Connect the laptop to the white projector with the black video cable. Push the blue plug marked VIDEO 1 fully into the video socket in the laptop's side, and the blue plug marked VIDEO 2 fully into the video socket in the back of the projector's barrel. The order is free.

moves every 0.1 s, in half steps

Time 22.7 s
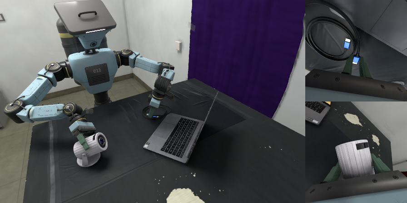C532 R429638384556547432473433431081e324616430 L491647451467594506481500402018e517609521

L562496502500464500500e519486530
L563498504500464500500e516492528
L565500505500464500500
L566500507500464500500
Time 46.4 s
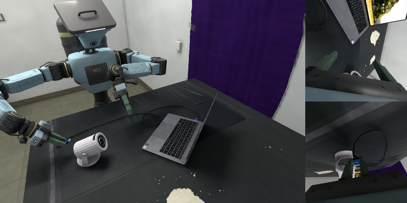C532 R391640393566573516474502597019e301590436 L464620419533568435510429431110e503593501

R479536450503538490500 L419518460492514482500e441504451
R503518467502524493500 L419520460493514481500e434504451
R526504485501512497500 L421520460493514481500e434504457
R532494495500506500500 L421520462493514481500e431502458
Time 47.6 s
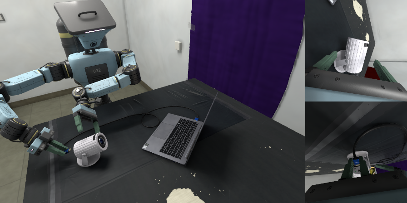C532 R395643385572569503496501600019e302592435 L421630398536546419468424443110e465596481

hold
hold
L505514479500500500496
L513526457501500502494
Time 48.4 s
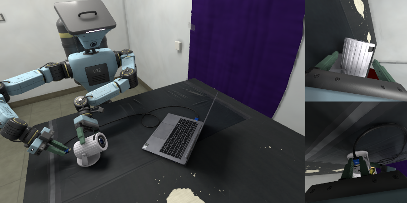C532 R395643385572569503496501600019e302592435 L426637386535547419469424443104e461601481

L509512478e492500501
L506506487500502500497
L502502495
hold
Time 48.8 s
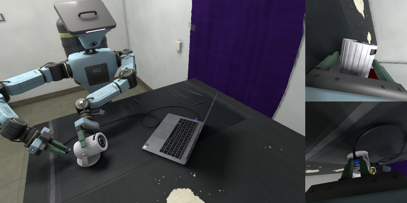C532 R395643385572569503496501600019e302591435 L427639383534547419468424443101e460601481

hold
L500500500500500500460
L500500500500498500460
L500500500500498500460
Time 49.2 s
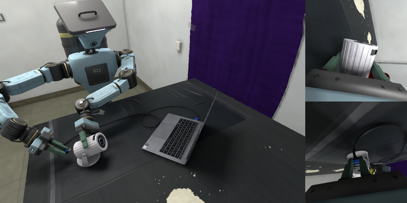C532 R395643385572569503496501600019e302592435 L427639383535547419469424443081e459602481

L500498500500500500490
L500498500500500500490
L500498500500500500490
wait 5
L500496500
hold
hold
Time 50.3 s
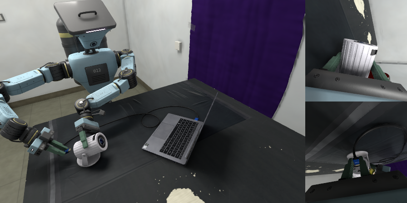C532 R395643385572569503496501600019e302592435 L427639383535547419469425442081e459601481

hold
R507492502502504499500
R516484503502506499500
R522484503
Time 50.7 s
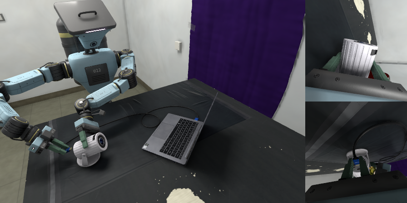C532 R397641385572569501498500600019e303591435 L427639383535547419469424443081e459601481

R522488501
R519492500
R513492500
R508494499
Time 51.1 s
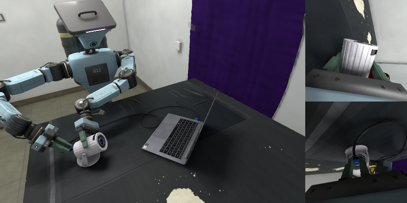C532 R401639385572569501498500600019e305590434 L427639383535547419468424443081e459601481

R504496501
R503498501
hold
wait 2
R500500500501500502500
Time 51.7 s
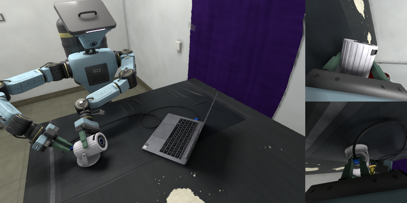C532 R401639385572569501498500600019e306590434 L427639383535547419468424443081e459601481

R502500499
R504498501499500503500
hold
R503498501 L499498503
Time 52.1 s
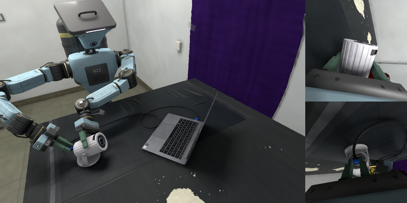C532 R402639386571570501498500600019e306589433 L427639383535547419468424443081e459601481

R502498499
R504498499
R504496501
R504496501
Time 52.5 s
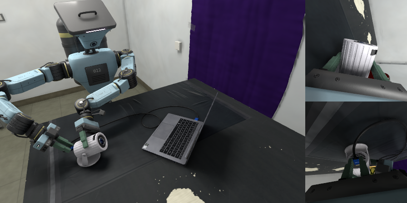C532 R403639385571571501498500600019e307589433 L427639383535547419469424443081e459601481

R504496501
hold
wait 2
R504498501
R509496501 L494500500
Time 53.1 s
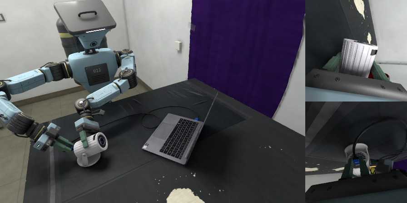C532 R403639385571571501498500600019e307589433 L427639383535547419469424442081e460601481

R509496501
R509494501e506492498 L490500501
R511494502501500497500
R514494504 L488502502
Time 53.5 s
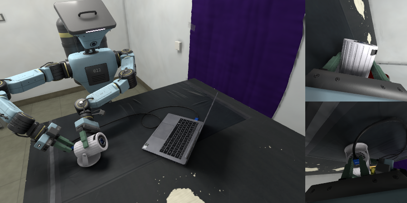C532 R404638385570571501499500600019e308587432 L428639383536547419469424442081e459601481

R514492504 L486504503
R514492504 L484502501
R513492502 L484502503
R513492502
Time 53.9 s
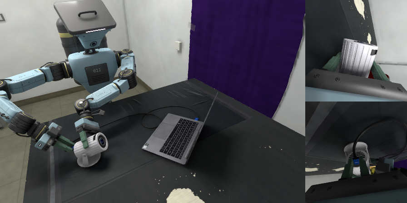C532 R405638385570571501499500600019e309587432 L428639383536547419469424442081e459602481

L482502502500504500500
L482502502
hold
hold
R508494504 L484502503
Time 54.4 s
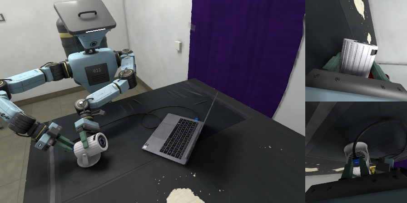C532 R404638385570571501499500600019e309587432 L428639383536547419469424443081e459602481

R503496503 L487500505
R503496503 L491498503
R500498500 L494498502
R498500501 L497498503
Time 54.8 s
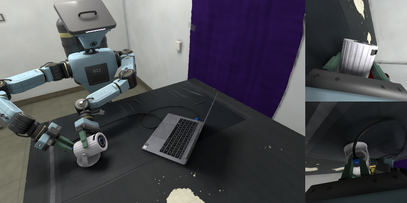C532 R404638386571570501498500600019e308588432 L427639383535547419469424443081e459602481

R496500501 L499498503
R496500499 L501496502
hold
hold
L503498501
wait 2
R499502498 L501498502
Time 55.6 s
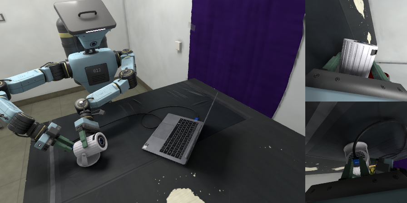C532 R404638386571570502498500600019e308588433 L427639383535547419468424443081e459602481

R499500498
R499500498 L498498501
R499500498500502500516 L498498501500500500524
R500500500
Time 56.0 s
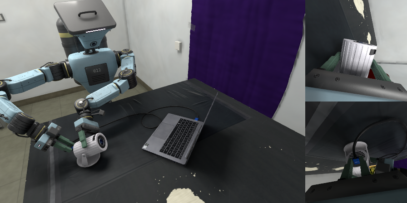C532 R404638385571570501499500600021e308588432 L427639383535547419469424443088e459602481

R500500500500500500500
hold
R498500501 L501500502
R490492501 L494492515
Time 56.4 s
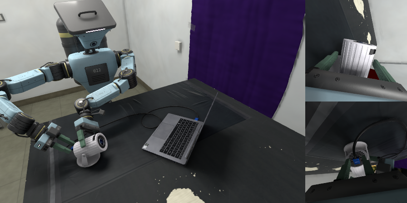C532 R404638385571570501499500600035e308588432 L427638384535547419468424443105e459602481

R481480500 L487484530
R473470501496496501500 L480474547e522480503
R469466502491490503508 L479468556500500500495e525476504
R474468505479476507500 L492468558503500497500e527476504
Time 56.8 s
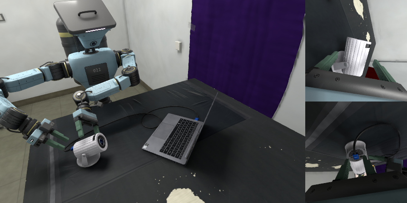C532 R398631386570571501493505600043e304586435 L423632395535547419468424443100e464598481

R483472506468464511514e497486503 L514474554507500495481e537476504
R488478508460454514500e503482501 L552484548514500491500e556478515
R493472509453448516510e501486502 L586486542519498487484e571474522
R493480511450444520500e504484501 L602494537523498486500e575476527
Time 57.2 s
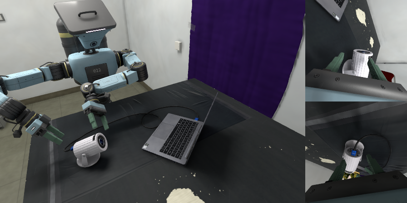C532 R395626388561580500456533584062e304583435 L436629405539553424463434435071e476593484

R496482508449444518510e506478500 L600494531523498486484e570476531
R501484508449444518500 L598498521521498486500e559478530
R503488509450444520510 L596502509521498486483
R505488509449444518500 L592504496521498488500
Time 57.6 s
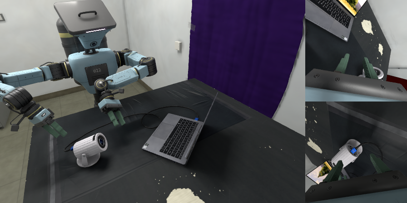C532 R395623390550586491423549540082e305579435 L457629409545560434458450425040e489588491

R510492509449444518510 L588506486519498489482
R512494511449444518500 L586508479518500490500
R517496511448444520509e504486501 L583510471517500488483e506492504
R518500509448446520500e506484500 L582512467517498488500e495494498
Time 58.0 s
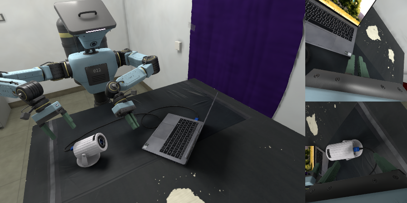C532 R398621392544586476410541483102e305577436 L476631403552564443454464419008e493587494

R522502507448448520509 L577510467518498490490e492500496
R524506509446450521500 L564512471514500491500e489504491
R529506509446450521500 L544508481510500492500
R530510507444452521500 L524502490
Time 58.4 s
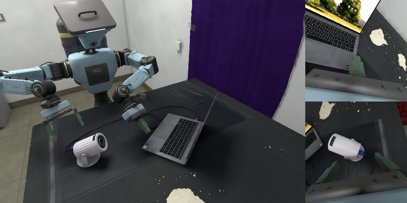C532 R404622394543579458422510438110e307575435 L489632398556566450453476415000e491588492

R534512505442454522500 L509500497502500499500
R535516505441456525500
R539518503440458523500 L500500500
R542518505440460523500
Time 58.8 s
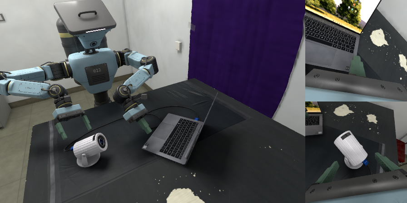C532 R412626395548564440448465422110e312577433 L490633398556566450453476415000e491588492

R542516505440460523500e531510485
R534514505451468517500e526508489
R523510505468478511500
R513504502481488507500
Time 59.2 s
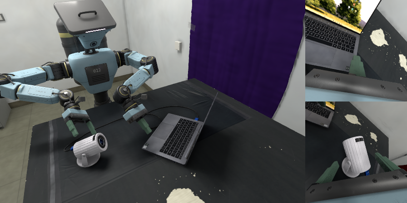C532 R419629396555549432471435430110e317579430 L490633398556566450453476415000e491588492

R506502500491494503500
R502502499
hold
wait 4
L499502498
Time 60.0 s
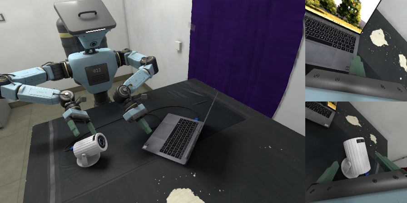C532 R419629396555548432473433431110e318579430 L490633398556566450453476415000e491588492

hold
hold
hold
R513512483
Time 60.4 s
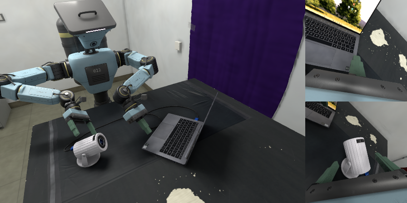C532 R420629396555548432472433431110e318579430 L490633397556566450453476415000e491588492

R527524463498500501495
R532528459
R528526465500500500495
R523520469
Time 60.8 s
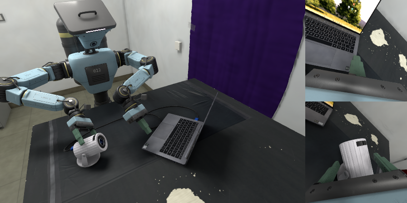C532 R426635387555548431473433431103e325583427 L490633397556566450453476415000e491588492

R520516472
R515512482
R507508491
R503504497
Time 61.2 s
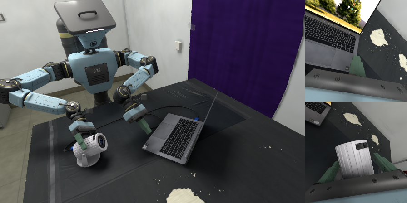C532 R429638384555548431473433431103e329585426 L490633397556566450453476415000e491588492

Re506494500
hold
R500498500500500500460
R500500500500500500460
